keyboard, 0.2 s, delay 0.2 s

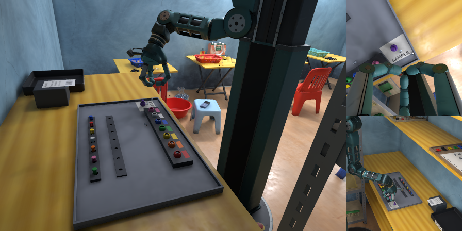R -62 307 838, 0 100 0, 65 0 76, 14, tips 0 -16 136, 13 7 136, -13 8 136. Base. Camera 394, 2 46 89, 100 -5 0

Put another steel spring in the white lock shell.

> a2 w11 e1
